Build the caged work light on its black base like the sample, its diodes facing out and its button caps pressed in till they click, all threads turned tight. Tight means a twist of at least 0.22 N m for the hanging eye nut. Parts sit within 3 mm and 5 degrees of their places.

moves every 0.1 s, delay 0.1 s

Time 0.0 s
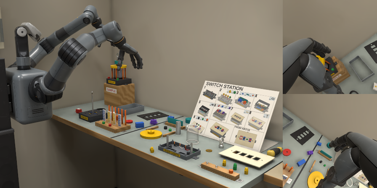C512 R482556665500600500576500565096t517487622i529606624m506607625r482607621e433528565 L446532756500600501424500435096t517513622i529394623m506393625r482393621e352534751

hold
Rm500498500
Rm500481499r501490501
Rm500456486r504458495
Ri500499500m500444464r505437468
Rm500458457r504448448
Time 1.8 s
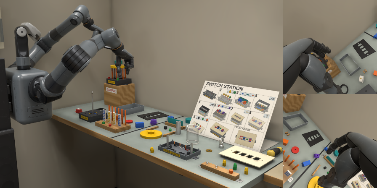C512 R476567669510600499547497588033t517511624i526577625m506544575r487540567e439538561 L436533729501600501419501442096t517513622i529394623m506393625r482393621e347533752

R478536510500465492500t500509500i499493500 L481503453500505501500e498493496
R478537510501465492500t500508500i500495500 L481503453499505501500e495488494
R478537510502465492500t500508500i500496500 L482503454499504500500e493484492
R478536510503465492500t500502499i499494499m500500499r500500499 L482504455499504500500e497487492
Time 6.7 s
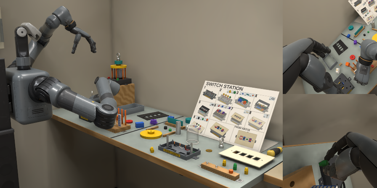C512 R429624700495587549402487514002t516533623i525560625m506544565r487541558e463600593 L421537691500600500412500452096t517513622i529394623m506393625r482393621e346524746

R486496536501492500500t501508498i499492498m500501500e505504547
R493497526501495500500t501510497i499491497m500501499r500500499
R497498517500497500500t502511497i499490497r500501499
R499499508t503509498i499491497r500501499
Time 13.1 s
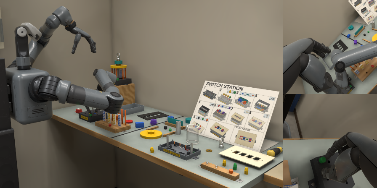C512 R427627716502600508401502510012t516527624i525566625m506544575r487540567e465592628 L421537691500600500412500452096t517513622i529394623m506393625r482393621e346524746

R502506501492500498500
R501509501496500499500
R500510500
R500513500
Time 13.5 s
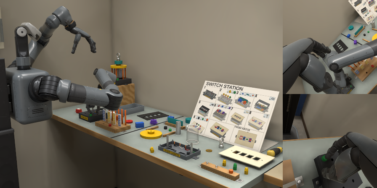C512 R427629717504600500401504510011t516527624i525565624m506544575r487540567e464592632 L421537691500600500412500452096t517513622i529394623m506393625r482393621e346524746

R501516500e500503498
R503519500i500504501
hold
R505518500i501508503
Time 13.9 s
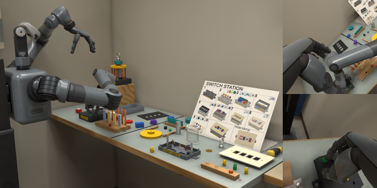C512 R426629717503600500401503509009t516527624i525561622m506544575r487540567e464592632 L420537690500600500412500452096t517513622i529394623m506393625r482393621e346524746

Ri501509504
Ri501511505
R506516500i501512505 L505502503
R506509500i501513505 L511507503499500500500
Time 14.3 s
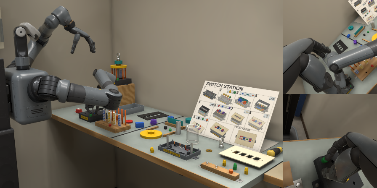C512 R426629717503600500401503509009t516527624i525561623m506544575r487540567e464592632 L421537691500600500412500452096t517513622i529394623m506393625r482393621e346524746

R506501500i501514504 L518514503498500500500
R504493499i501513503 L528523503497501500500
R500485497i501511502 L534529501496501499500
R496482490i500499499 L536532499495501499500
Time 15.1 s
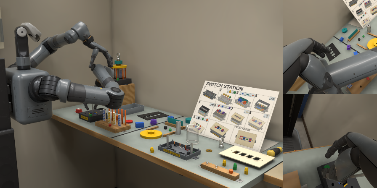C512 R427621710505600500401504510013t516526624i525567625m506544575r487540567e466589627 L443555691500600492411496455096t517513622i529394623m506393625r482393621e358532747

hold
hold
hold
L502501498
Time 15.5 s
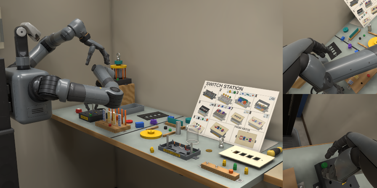C512 R426622712505600500401505510012t516526624i525567625m506544575r487540567e466589629 L440553692501600492411497454096t517513622i529394623m506393625r482393621e356531747

R501499500 L500499499
R499496500 L498495501
R499491500e500491499 L499491501e501493500
R500487500e500486500 L500488500e501487501
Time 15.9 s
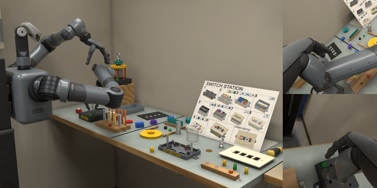C512 R426620712505600500401505510012t516526624i525567625m506544575r487540567e466587629 L440551692501600492411497454096t517513622i529394623m506393625r482393621e357530747

R501484500e500483500 L500484499e500483501
R500482499e500481500 L500481499e500481500
R499477500e500478500 L500477500e500479499
R499475500e500478501 L499475500e500478499
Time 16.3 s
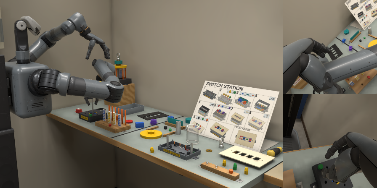C512 R426611712505600500401505510012t516526624i525567625m506544575r487540567e466579629 L440543691501600492411497454096t517513622i529394623m506393625r482393621e357522747

R500476500e500478500 L499476500e500479499
R500479500e500480500 L500479500e500480500
R500480500e500480500 L500481500e500480500
R500480500e500480500 L500480500e500480500
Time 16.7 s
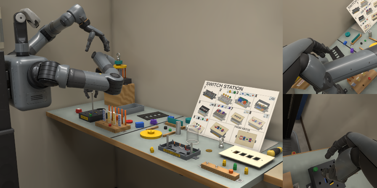C512 R426601712505600500401505510012t516526624i525567625m506544575r487540567e466569629 L440533691501600492411497454096t517513622i529394623m506393625r482393621e357512747

R500481500e500481500 L500481500e500480500
R500481500e500481500 L500480499e500480500
R500481500e500480500 L500481499e500480500
R500479500e500479500 L500480500e500480500
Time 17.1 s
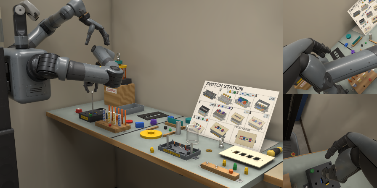C512 R426593712505600500401505510012t516526624i525567625m506544575r487540567e466560629 L440524691501600492411497454096t517513622i529394623m506393625r482393621e357503747

R500480500e500480500 L500480500e500481500
R500481500e500481500 L499481500e500481500
R500481500e500481499 L499481500e500481500
R500481500e500481500 L500481500e500481500
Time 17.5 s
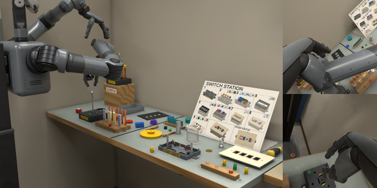C512 R427584712505600500401505510012t516526624i525567625m506544575r487540567e466552629 L440515691500600493411497454096t517513622i529394623m506393625r482393621e357495747

R500482499e500482500 L500481500e500481500
R500481499e500481500 L500481500e500481500
R500480500e500481500 L500480500e500481500
R499480500e500481500 L500481500e500481500
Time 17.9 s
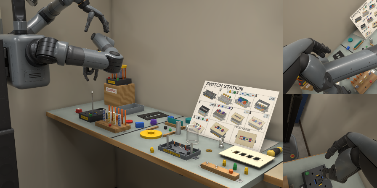C512 R427575712505600500401505510012t516526624i525567625m506544575r487540567e466543629 L440506691501600492411497454096t517513622i529394623m506393625r482393621e357486747

R499482500e500481500 L499482500e500481500
R500482500e500481500 L499481500e500481500
R500480500e500481500 L500480500e501481500
R500480500e500480500 L500481499e501480500
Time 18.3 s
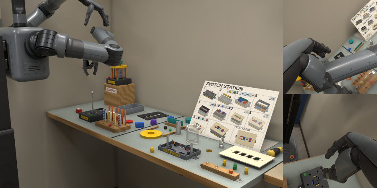C512 R426567712505600500401505510012t516526624i525567625m506544575r487540567e466535629 L440498691501600493411497454096t517513622i529394623m506393625r482393621e357478747

R500480500e500479500 L500480499e500479500
R500480500e500480500 L500480500e500479500
R500480500e500480500 L500480500e500480500
R500481500e500480500 L500481500e500481500
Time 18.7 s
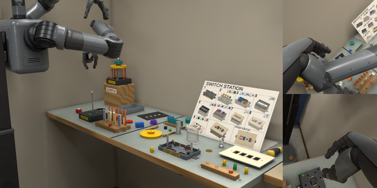C512 R427558712505600500401505510012t516526624i525567625m506544575r487540567e466526629 L440489691500600493411497454096t517513622i529394623m506393625r482393621e357469747

R500480500e500480500 L500480500e500481500
R500481500e500481500 L500481500e500481500
R500485500e500483499 L500485500e500482501
R499490500e499487499 L499490500e500486502
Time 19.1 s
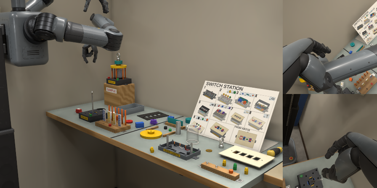C512 R427550712505600500401505510012t516526624i525567625m506544575r487540567e466517629 L440481691500600493411497454096t517513622i529394623m506393625r482393621e357461747

R499494500e500492499 L500494500e500491501
L500497500
hold
hold
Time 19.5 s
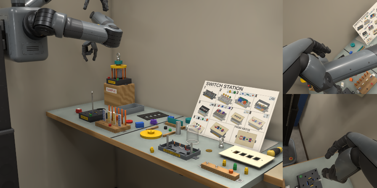C512 R426549712505600500401505510012t516526624i525567625m506544575r487540567e466515629 L440480691500600493411497454096t517513622i529394623m506393625r482393621e357458747

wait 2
B500500499
R500499500 B500500495
B500500487
B500500477
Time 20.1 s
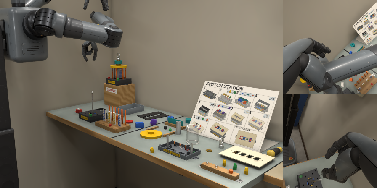C512 R427549712505600500401505510012t516526624i525567625m506544575r487540567e466515627 L440480691501600492411497455096t517513622i529394623m506393625r482393621e358458747

R501499498 B500500467
B500500460
B500500453
R501500498 L501500498 B500500447
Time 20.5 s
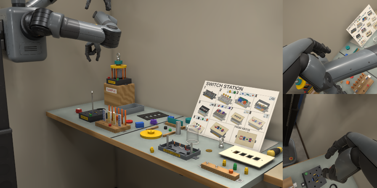C512 R435548703505600499402505521012t516526624i525567625m506544575r487540567e464515613 L446480681500600492407497465096t517513622i529394623m506393625r482393621e371458745

B500500440
B500500434
B500500430
B500500426
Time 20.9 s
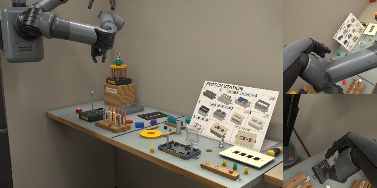C512 R446548685504600498408505539012t516526624i525567625m506544575r487540567e457515590 L452480661498600493402497483096t517513622i529394623m506393625r482393621e392458738

B500500422
L499499498 B500500419
B500500418
B500500419
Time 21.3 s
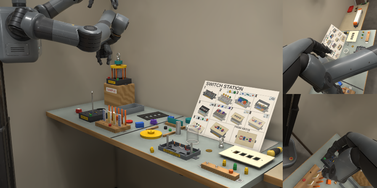C512 R454549659504600497420504559012t516526624i525567625m506544575r487540567e442515564 L455480634496600493400497507096t517513622i529394623m506393625r482393621e415458723

B500500419
B500500421
B500500423
B500500427
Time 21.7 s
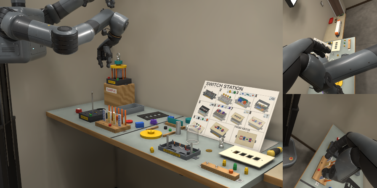C512 R456548632503600497436504577012t516526624i525567625m506544575r487540567e422515543 L451480608495600494405497530096t517513622i529394623m506393625r482393621e434458704

B500500431
B500500437
B500500443
L500500502 B500500450
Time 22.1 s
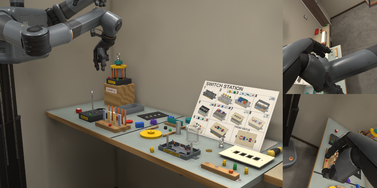C512 R453548609502600496454504589012t516526624i525567625m506544575r487540567e402515530 L443480586494600496413497549096t517513622i529394623m506393625r482393621e445458685

B500500458
B500500466
B500500474
R501500502 B500500482
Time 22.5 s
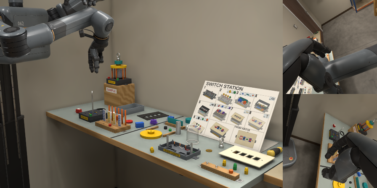C512 R449548596502600496465504594012t516526624i525567625m506544575r487540567e390515524 L436480575494600496420497560096t517513622i529394623m506393625r482393621e450458674

L501500502 B500500490
B502500497
B508500501
R501500501 B516500501
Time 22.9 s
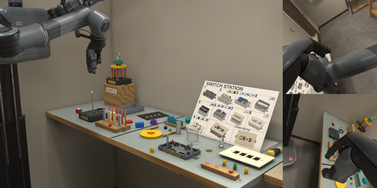C512 R448548594502600496467505594012t516526624i525567625m506544575r487540567e390515523 L435480573494600496421497562096t517513622i529394623m506393625r482393621e452458671

B525500501
B533500501
B541500501
B547500501
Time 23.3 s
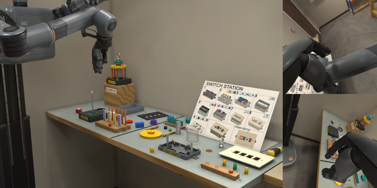C512 R459548589502600496467505594012t516526624i525567625m506544575r487540567e402515517 L446480568494600496421497562096t517513622i529394623m506393625r482393621e465458666

B552500501
B556500501
B559500500
B561500500
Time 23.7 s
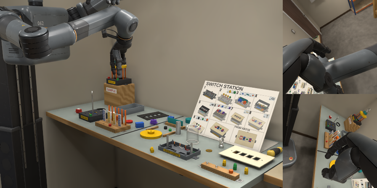C512 R481548579502600496467505594012t516526624i525567625m506544575r487540567e425515507 L468480558494600496421497561096t517513622i529394623m506393625r482393621e487458656

L501500499 B561500501
B560500501
B558500501
B555500500
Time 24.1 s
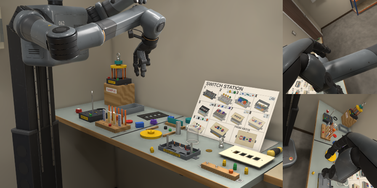C512 R506549568502600496467504594012t516526624i525567625m506544575r487540567e449515496 L493480547493600496421497561096t517513622i529394623m506393625r482393621e511458645

B551500500
B545500500
B538500501
B531500501
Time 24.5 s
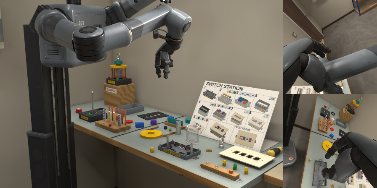C512 R526549559501600496467504594012t516526624i525567625m506544575r487540567e468515488 L513480538493600496421497561096t517513622i529394623m506393625r482393621e529458637

B523500500
B515500500
hold
B501500503
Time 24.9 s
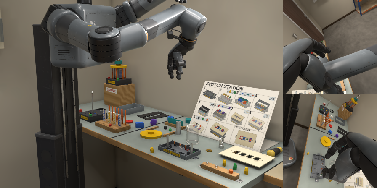C512 R535549555501600496467504594012t516526624i525567625m506544575r487540567e475515485 L522480534493600497421497561096t517513622i529394623m506393625r482393621e536458634

B499500508
B500500516
B500500524
L504501501 B500500531
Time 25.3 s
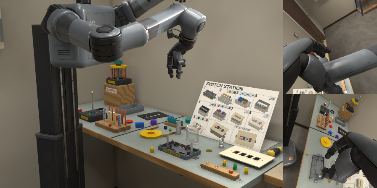C512 R534548559502600496464505593012t516526624i525567625m506544575r487540567e479515487 L522479537494600496419497559096t517513622i529394623m506393625r482393621e534458638

B500500536
R500500502 B500500542
B500500547
B500500553
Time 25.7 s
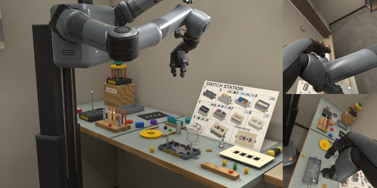C512 R539549571502600496453504588012t516526624i525567625m506544575r487540567e493515494 L529480549494600496413497549096t517513622i529394623m506393625r482393621e528458651

L499499501 B500500557
R501500501 B500500563
L501500501 B500500567
B500500571
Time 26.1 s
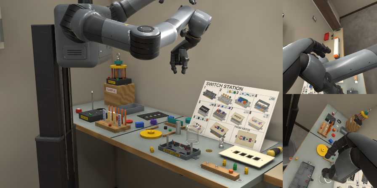C512 R542548592503600497438504578012t516526624i525567625m506544575r487540567e511515508 L536480567495600495405497532096t517513622i529394623m506393625r482393621e516458669

B500500574
B500500578
B500500580
L499500501 B500500582
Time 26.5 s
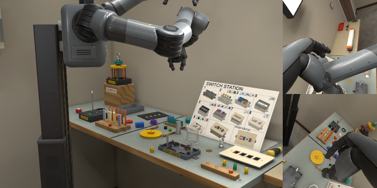C512 R540548617504600497422505562012t516526624i525567625m506544575r487540567e530515529 L540480592496600493401497510096t517513622i529394623m506393625r482393621e497458687

B500500583
B500500584
B500500584
B500500584
